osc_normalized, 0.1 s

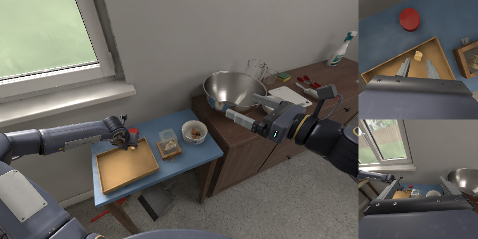R 389 -167 427, 74 66 -16, 65 -75 -8, 110. L 520 245 52, 32 -2 -95, -6 -100 0, 42. Base. Camera 53 2 707, 71 1 -71, 2 -100 0

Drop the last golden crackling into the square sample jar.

[0.000, 0.000, 0.000, 0.000, 0.000, 0.000, -1.00, 0.010, -0.002, -0.024, 0.000, 0.000, 0.000, 0.24, 0.000, 0.000, 0.000]
